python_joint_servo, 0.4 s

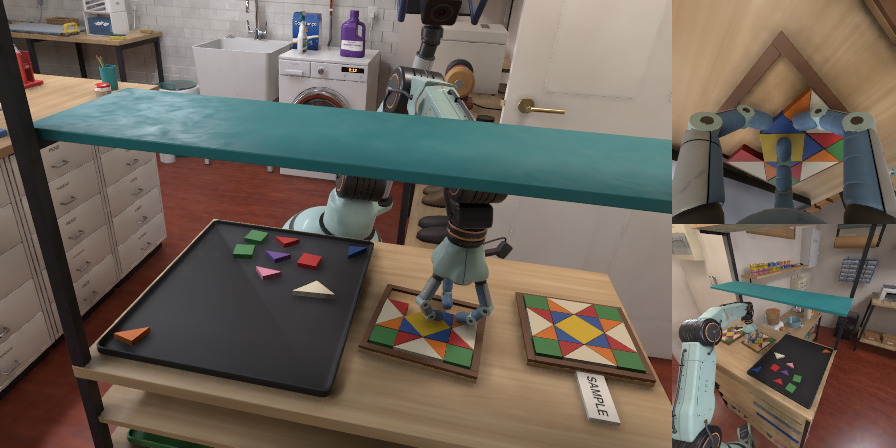R joints 38 23 69 7 76 13, 466 -336 22, -1 -3 -100, 62 -78 2, 27, tips 0 -23 132, 17 9 133, -19 11 132. Torso joints 50. Base. Camera 776 -973 547, -59 66 -47, 73 69 4
arm.servo_j([0.664, 0.408, 1.202, 0.115, 1.331, 0.226])
arm.gripper.move(0.027)
arm.move_thumb(0.000, -0.023, 0.132)
arm.move_index(0.017, 0.009, 0.133)
arm.move_middle(-0.019, 0.011, 0.132)
torso.move(0.050)
base.move(0.000, 0.000, 0.000)

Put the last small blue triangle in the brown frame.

arm.gripper.move(0.038)
arm.move_thumb(0.000, -0.027, 0.132)
arm.move_index(0.024, 0.013, 0.133)
arm.move_middle(-0.023, 0.013, 0.132)
